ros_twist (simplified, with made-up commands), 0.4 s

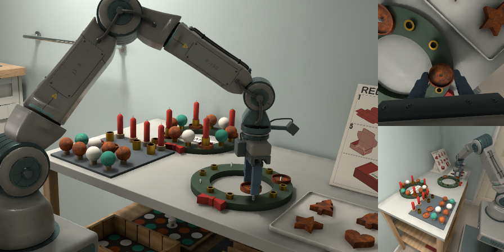R 467 -343 57, 0 0 -100, -73 -69 0, 51. Base. Camera -449 -787 491, 79 55 -28, 58 -82 3

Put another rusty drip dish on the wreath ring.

twist: {linear: {x: -0.002, y: -0.010, z: -0.011}, angular: {x: 0.00, y: -0.01, z: -0.02}}
gripper: {position: 0.046}
cmd_vel: {linear: {x: 0.000, y: 0.000}, angular: {z: 0.000}}
